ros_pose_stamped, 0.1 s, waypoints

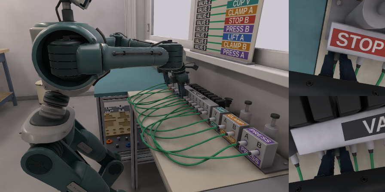R 533 91 857, 21 1 -98, 1 -100 0, 12. L 533 332 857, 22 0 -98, 0 -100 1, 12. Base. Camera 140 -765 1184, 20 92 -34, 98 -22 0
right_pose: {position: {x: 0.5333, y: 0.0914, z: 0.8573}, orientation: {x: -0.994, y: -0.003, z: -0.105, w: 0.002}}
right_gripper: {position: 0.0118}
left_pose: {position: {x: 0.5326, y: 0.3323, z: 0.8571}, orientation: {x: 0.994, y: 0.002, z: 0.110, w: 0.003}}
left_gripper: {position: 0.0118}
base: {forward: 0.0000, left: 0.0000, turn_left: 0.000}

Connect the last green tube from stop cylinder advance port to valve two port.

right_pose: {position: {x: 0.5323, y: 0.0914, z: 0.8573}, orientation: {x: -0.995, y: 0.000, z: -0.104, w: -0.001}}
right_gripper: {position: 0.0218}
left_pose: {position: {x: 0.5316, y: 0.3324, z: 0.8573}, orientation: {x: 0.994, y: 0.005, z: 0.110, w: 0.002}}
left_gripper: {position: 0.0218}
base: {forward: -0.0005, left: 0.0000, turn_left: 0.000}
